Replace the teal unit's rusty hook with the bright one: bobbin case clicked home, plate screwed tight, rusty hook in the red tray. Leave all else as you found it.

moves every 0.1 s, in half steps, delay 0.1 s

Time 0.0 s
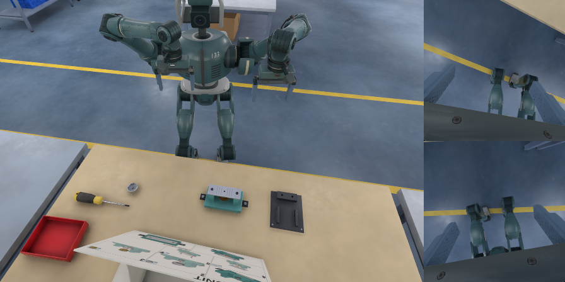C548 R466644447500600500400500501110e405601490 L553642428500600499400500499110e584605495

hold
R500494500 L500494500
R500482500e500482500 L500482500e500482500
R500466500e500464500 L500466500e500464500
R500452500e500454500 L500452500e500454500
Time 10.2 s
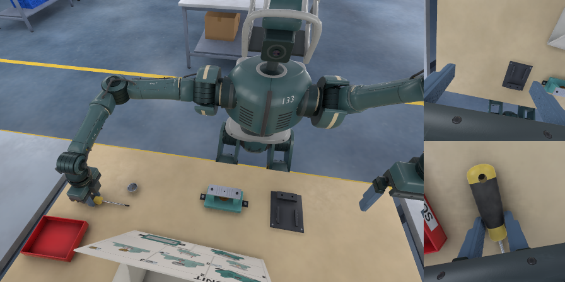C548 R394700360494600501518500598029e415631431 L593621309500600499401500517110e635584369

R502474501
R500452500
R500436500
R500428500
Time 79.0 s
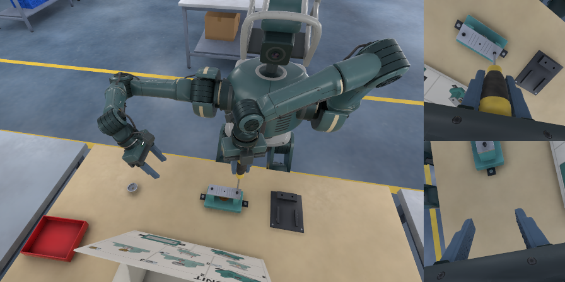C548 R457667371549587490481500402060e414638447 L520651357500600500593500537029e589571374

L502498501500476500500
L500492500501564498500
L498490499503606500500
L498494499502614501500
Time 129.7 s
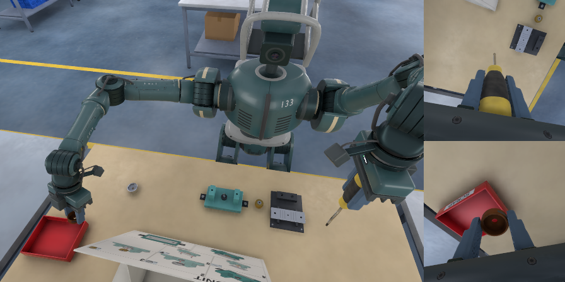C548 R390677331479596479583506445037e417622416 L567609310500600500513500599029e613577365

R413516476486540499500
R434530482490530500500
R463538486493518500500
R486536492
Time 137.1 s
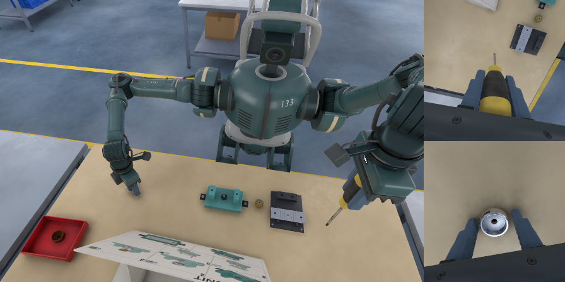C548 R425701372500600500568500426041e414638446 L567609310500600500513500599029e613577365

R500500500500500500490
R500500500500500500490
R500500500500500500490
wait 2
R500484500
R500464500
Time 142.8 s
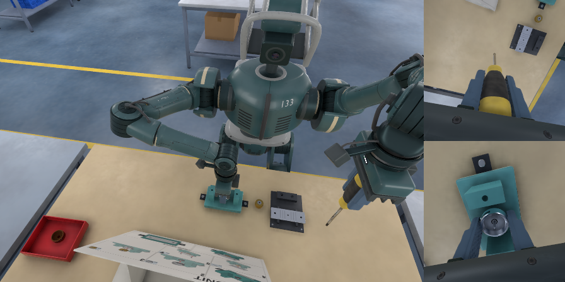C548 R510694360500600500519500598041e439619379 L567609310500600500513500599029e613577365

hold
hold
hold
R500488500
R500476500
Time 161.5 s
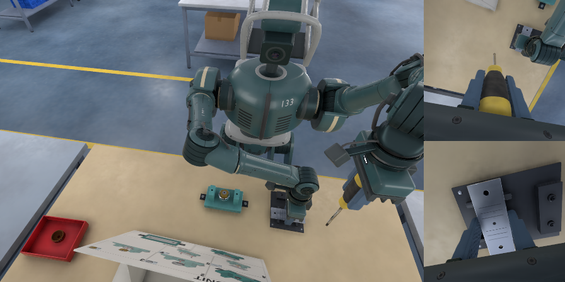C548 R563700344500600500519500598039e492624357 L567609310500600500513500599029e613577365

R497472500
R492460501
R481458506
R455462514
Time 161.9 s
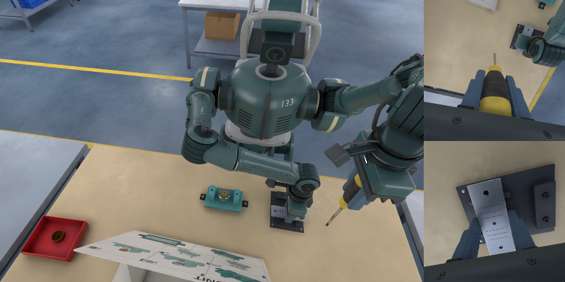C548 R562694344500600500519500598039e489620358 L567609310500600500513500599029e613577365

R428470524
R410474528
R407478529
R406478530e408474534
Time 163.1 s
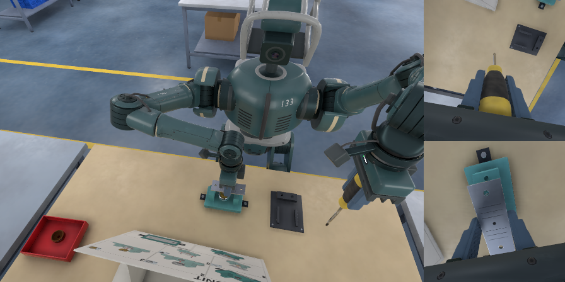C548 R511681359500600500519500598039e439614381 L567609310500600500513500599029e613577365

R494530501
R500520500
hold
hold
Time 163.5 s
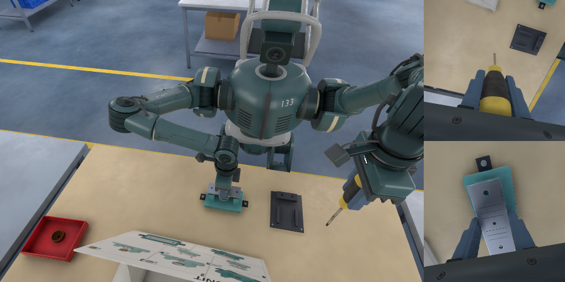C548 R510686360500600500519500598039e439616380 L567609310500600500513500599029e613577365

hold
R500500500
R501504498500502500500
R501508498e501498498
R501508498e504496498
R500506500
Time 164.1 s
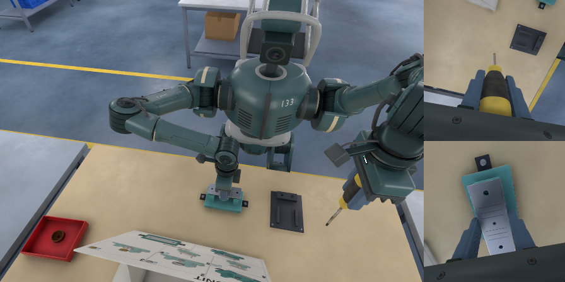C548 R510688360500600500520500598039e439616380 L567609310500600500513500599029e613577365

R500506500
R500508500
R500500500
hold
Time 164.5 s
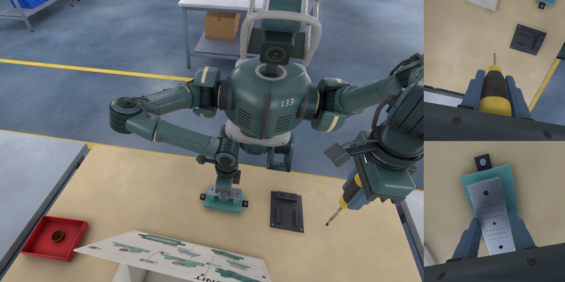C548 R510688360500600500519500598039e439616379 L567609310500600500513500599029e613577365

hold
hold
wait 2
R500500500500500500511
hold
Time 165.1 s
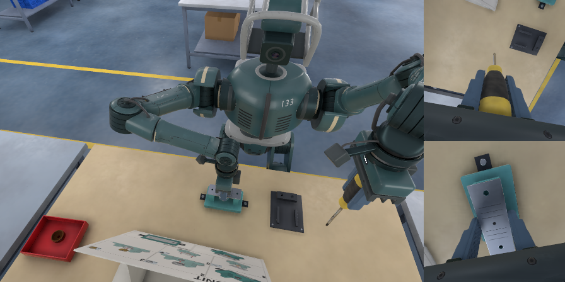C548 R510688359500600500520500598044e439616379 L567609310500600500513500599029e613577365

hold
hold
R500498500
R500488500
R500476500
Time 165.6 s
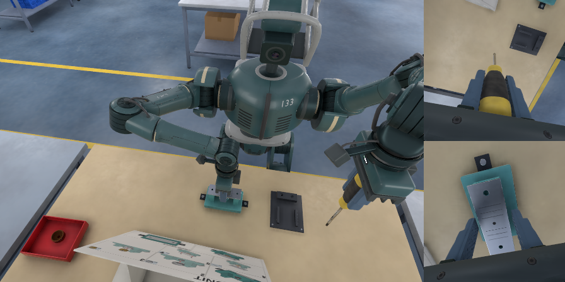C548 R510688360500600500519500598050e439616379 L567609310500600500513500599029e613577365

R503466500
R510462500500500500468
R533474502
R560492502
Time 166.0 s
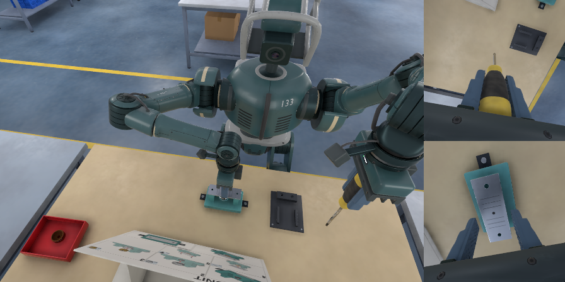C548 R513680360500600500520500598039e442612379 L567609310500600500513500599029e613577365

R583508501
R596516501e587492445
R600518501
R600516501
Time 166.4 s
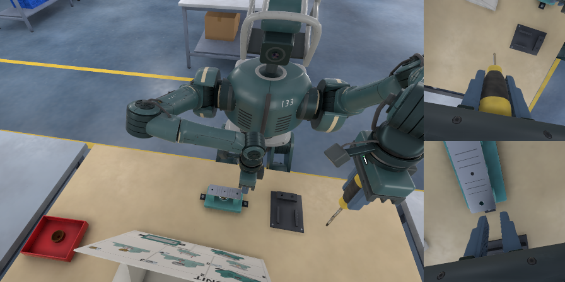C548 R532683360499600500519500598018e460611368 L567609310500600500513500599029e613577365

R602518503
R602518503
R602518503498498499500
R600518501
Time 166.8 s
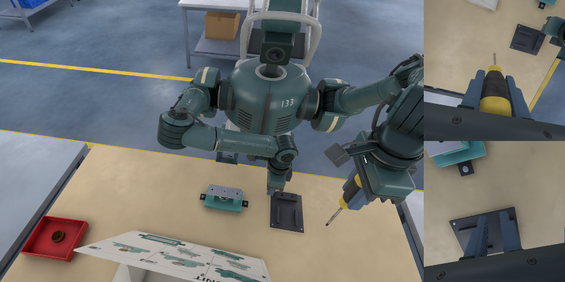C548 R554687361499600500519500598018e481613361 L567609310500600500513500599029e613577365

R590520502
R573520501
R544522500
R523526499
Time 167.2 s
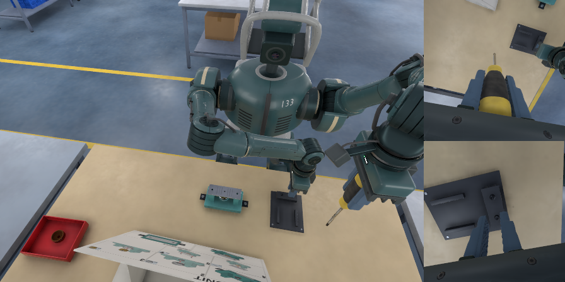C548 R570691361500600500519500598018e497617359 L567609310500600500513500599029e613577365

R508520499
hold
hold
hold
R500506500
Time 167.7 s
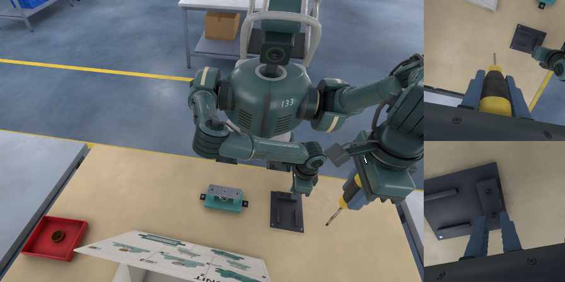C548 R571694361500600500519500598018e498619359 L567609310500600500513500599029e613577365

R498514499
R497516500
R499514502
R500510500
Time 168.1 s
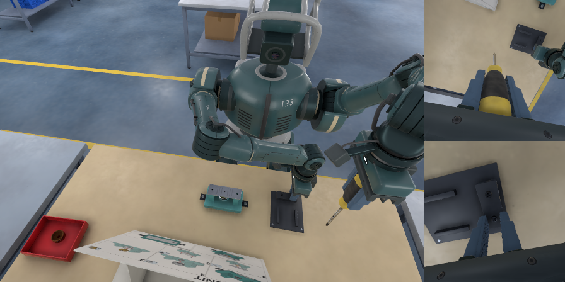C548 R571697361500600500519500598018e499620359 L567609310500600500513500599029e613577365

hold
hold
R500502500500500500492
hold
R500502497500500500494
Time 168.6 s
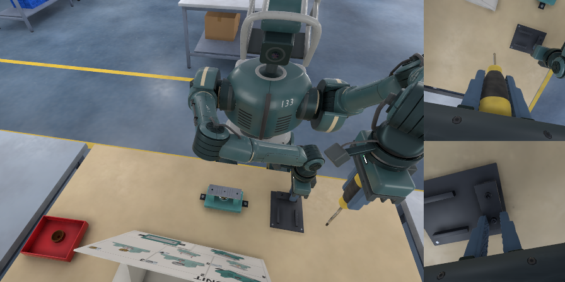C548 R571697362500600500518500598010e499620359 L567609310500600500513500599029e613577365

R500502497500500500496
hold
R500502500500500500497
R500502500500500500497
R500502500500500500497
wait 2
R500488500
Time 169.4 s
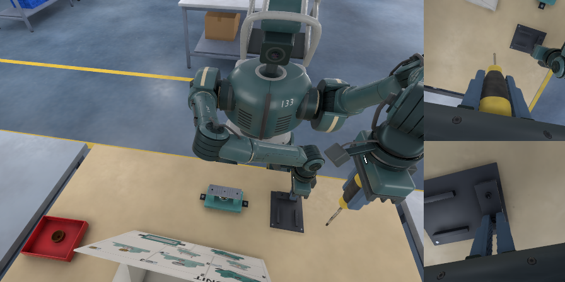C548 R571697361500600500519500598007e499620359 L567609310500600500513500599029e613577365

R500474500
R496460499500494500500
R489458502500482500500
R473464500500456500500e470480503
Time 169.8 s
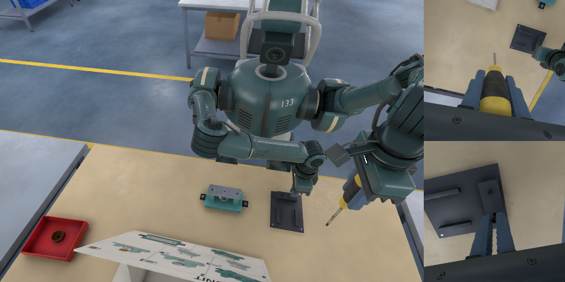C548 R570690361500600500513500599007e496617359 L567609310500600500513500599029e613577365

R458474497500430500500
R446482496502414501500
R444488496502408501500
R444490496502404501500
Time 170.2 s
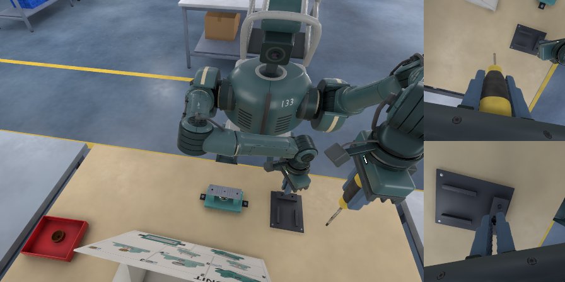C548 R559686360500600500456500590007e485617359 L567609310500600500513500599029e613577365

R442488495500404500500
R444488496500404500500
R441490496500404503500e445502512
R444488496500404503500
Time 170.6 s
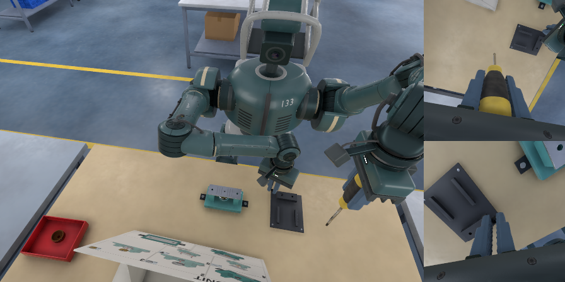C548 R547683359500600500408500540007e472618361 L567609310500600500513500599029e613577365

R444488496502404501500
R442488495502402501500
R441488496500402500500
R442488498500402500500
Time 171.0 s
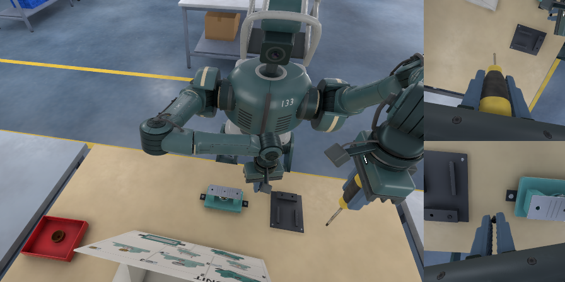C548 R535680358500600500404500470007e460621365 L567609310500600500513500599029e613577365

R444490496502406501500e450506525
R448492494502412501500
R454496496500422503500
R468508499499446502500
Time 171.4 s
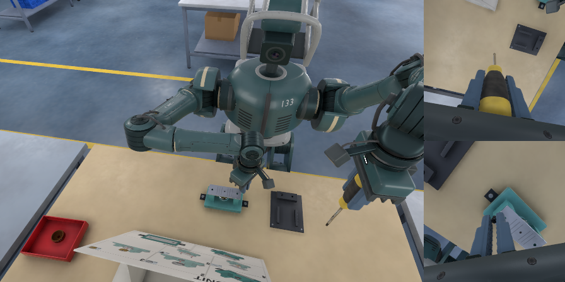C548 R523679357500600500441500419007e449623370 L567609310500600500513500599029e613577365

R484516501500470500500
R493512500
R498504499
hold
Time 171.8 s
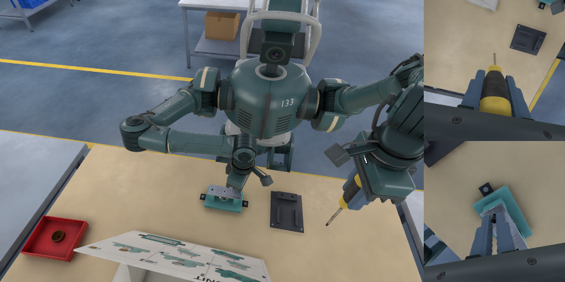C548 R521681357500600500452500412007e447625371 L567609310500600500513500599029e613577365

hold
R500502500
R499506502
R498510503
R499510502
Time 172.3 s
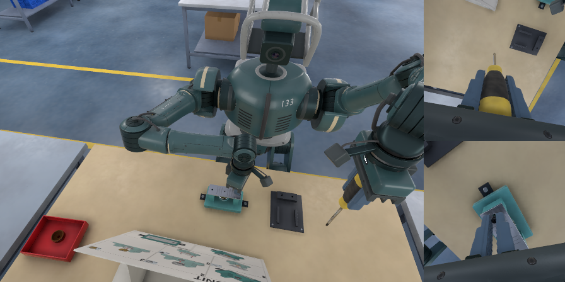C548 R521682357500600500452500412007e447626371 L567609310500600500513500599029e613577365

R499510502
R500510500
R500510500
R500510500
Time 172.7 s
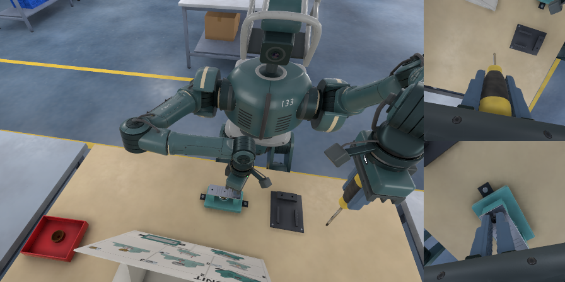C548 R521684357500600500452500412008e447627371 L567609310500600500513500599029e613577365

R500510500500498500500
R500500500500500500500
hold
hold
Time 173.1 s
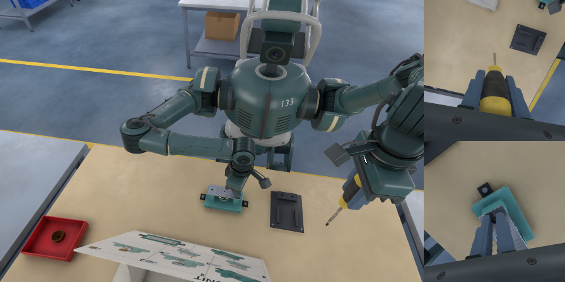C548 R521685357500600500452500412007e447627371 L567609310500600500513500599029e613577365

hold
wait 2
R500500500500546500500
R500500500500592500500
R500500500500610500500
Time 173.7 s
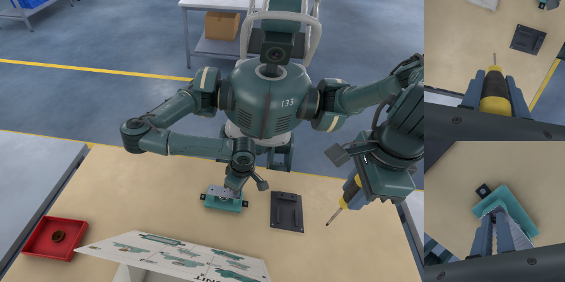C548 R521685357500600500433500425007e447627371 L567609310500600500513500599029e613577365

R502500501498612499500e502488501
R502500501498614499500
R502500501500614497500
R502500501501614498500
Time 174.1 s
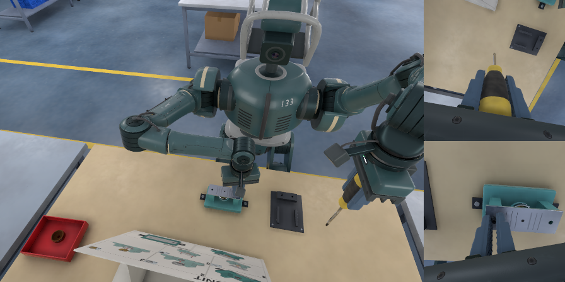C548 R520685357500600500400500509008e447625371 L567609310500600500513500599029e613577365

R503500500500612500500e503488500
R504500501498612499500
R504500501498614499500
R504500501500616497500e503486502
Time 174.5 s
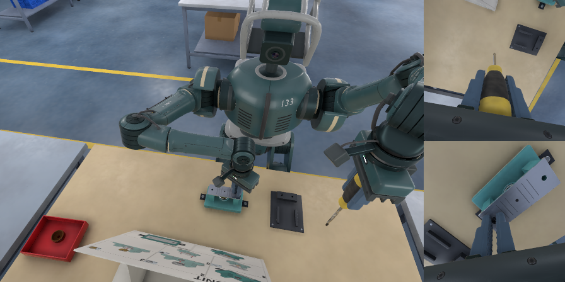C548 R520685357499600500440499580008e447623371 L566609310500600500513500599029e613577365

R504500501500614497500
R506500499498614499500
R506500499498614499500
R506500499497616498500
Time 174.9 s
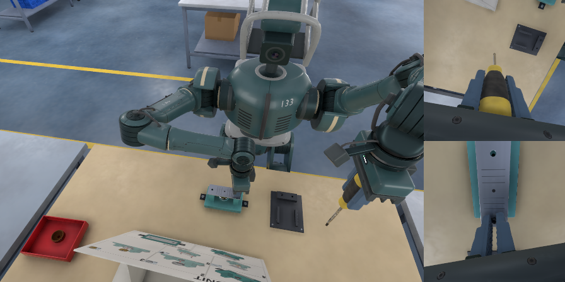C548 R520685358499600501519500598008e448620372 L567609310500600500513500599029e613577365

R504500498497614498500e502482504
R504500498500614497500
R504500498498614499500
R505500496498614499500
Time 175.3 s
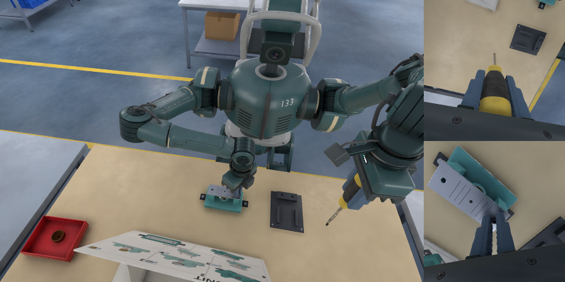C548 R520685358499600501586500551008e448617372 L567609310500600500513500599029e613577365

R505500496498614499500
R504500495497614498500
R502500497497612498500e504480505
R502502497498614499500
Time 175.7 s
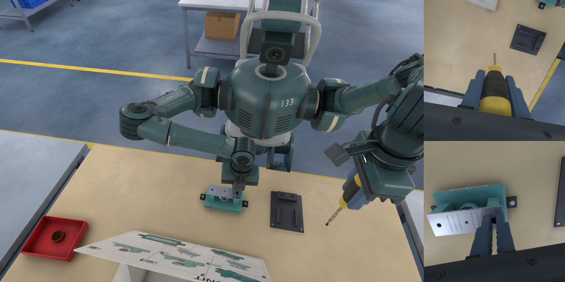C548 R521685358500600500596500471008e448614373 L567609310500600500513500599029e613577365

R502502497498614499500
R502502497498614499500
R502500497498606499500
R501498498500568500500
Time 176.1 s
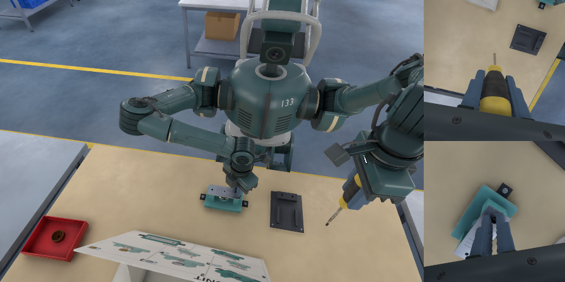C548 R521685358500600500544500410008e449611374 L567609310500600500513500599029e613577365

R501496498500526500500
R501494498
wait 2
R500500500500500500500
hold
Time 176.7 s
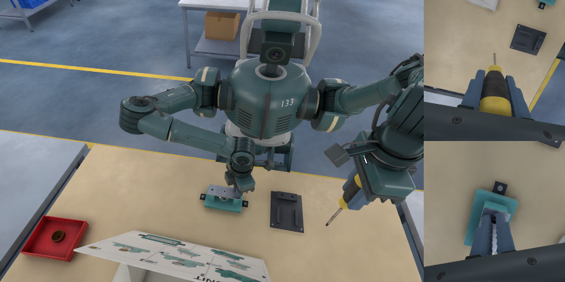C548 R521685358500600501533501406008e450610374 L567609310500600500513500599029e613577365

hold
hold
R500500500500500500509
hold
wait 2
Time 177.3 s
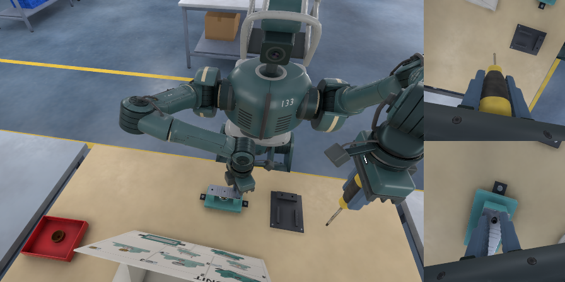C548 R521685358500600501533501406017e450610374 L567609310500600500513500599029e613577365

R500494500
R500478500
R503464500497496500500
R506460499497488500500
R513470502500474500500
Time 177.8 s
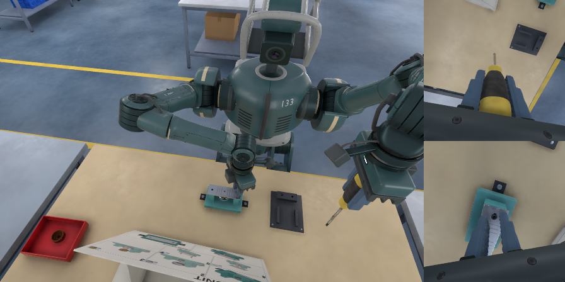C548 R521679358500600500535500406017e450608375 L567609310500600500513500599029e613577365

R528486503502448501500
R541502505502428501500
R545514506500418500500
R545516506500416500500
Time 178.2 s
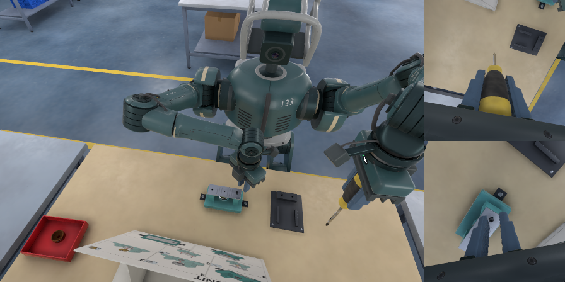C548 R528677358500600500570500428017e456610370 L567609310500600500513500599029e613577365

R545518506500416500500
R546516504500416500500
R546516504500416500500e542518476
R545518506500416500500e545514479
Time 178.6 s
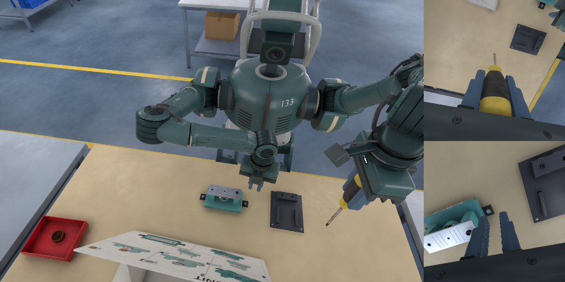C548 R537681359500600500599500483017e465614364 L567609310500600500513500599029e613577365

R545518506500416500500
R545516506500416500500
R545516506500416500500
R546516504500416500500
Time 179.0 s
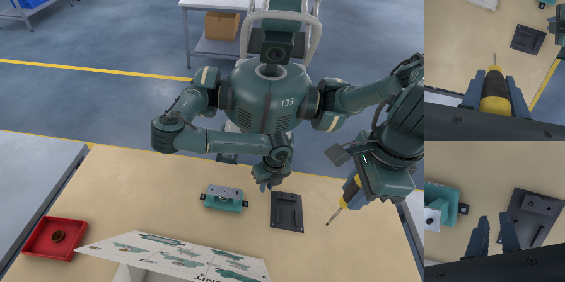C548 R547684361500600500590500543017e474618360 L567609310500600500513500599029e613576365

R545516506502416501500
R545518506502416501500
R545520506501416498500
R539524504501428498500
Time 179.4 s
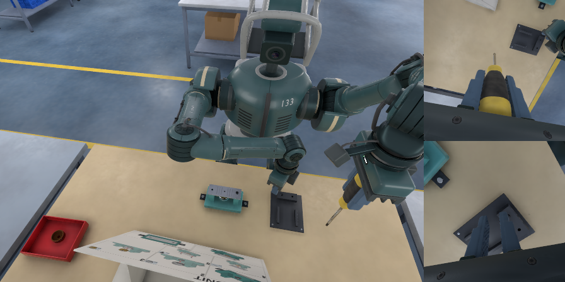C548 R557688362499600500548500587017e484623358 L567609310500600500513500599029e613576365

R526528502500452500500
R513528502500476500500
R504516501498490499500
hold
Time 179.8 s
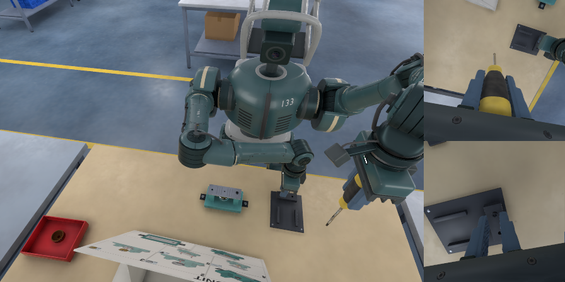C548 R562694363500600500519500598017e488627357 L567609310500600500513500599029e613576365

R500500500500500500500
R500500500
R499502502
R497508500
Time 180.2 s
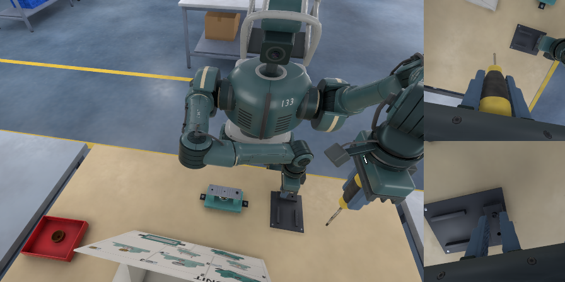C548 R562694363500600500518500598017e488627357 L567609310500600500513500599029e613576365

R497514500
R497516500
R500514500
hold
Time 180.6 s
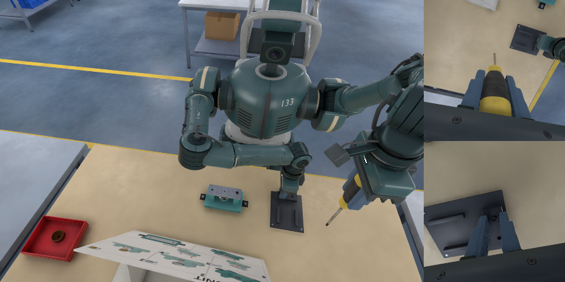C548 R562697363500600500518500598017e488628357 L567609310500600500513500599029e613576365

hold
R500502500500500500493
hold
R500502500500500500493
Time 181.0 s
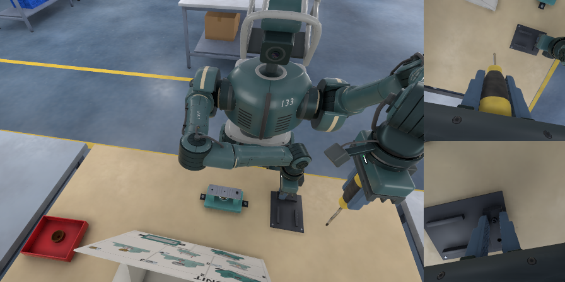C548 R562697363500600500518500598010e488628357 L567609310500600500513500599029e613576365

R500502497500500500496
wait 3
R501502498500500500497
hold
hold
R500488500
